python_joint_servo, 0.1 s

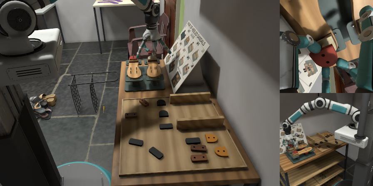R joints -34 66 62 0 52 -54, 630 379 921, 0 0 -100, 4 100 0, 42, tips 0 -31 132, 94 -31 143, 17 23 133, -18 23 133, -102 -33 139. Torso joints 815. Base. Camera 297 -762 1442, 17 81 -56, 97 -24 -4
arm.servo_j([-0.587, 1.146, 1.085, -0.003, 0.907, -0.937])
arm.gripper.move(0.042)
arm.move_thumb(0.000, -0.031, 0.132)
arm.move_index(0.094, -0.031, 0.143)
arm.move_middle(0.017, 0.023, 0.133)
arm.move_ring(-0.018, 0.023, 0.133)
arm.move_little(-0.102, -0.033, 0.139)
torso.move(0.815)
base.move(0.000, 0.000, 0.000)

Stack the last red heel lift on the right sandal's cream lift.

arm.servo_j([-0.585, 1.142, 1.092, -0.003, 0.905, -0.939])
arm.gripper.move(0.028)
arm.move_thumb(0.000, -0.028, 0.131)
arm.move_index(0.095, -0.030, 0.143)
arm.move_middle(0.014, 0.020, 0.132)
arm.move_ring(-0.016, 0.020, 0.132)
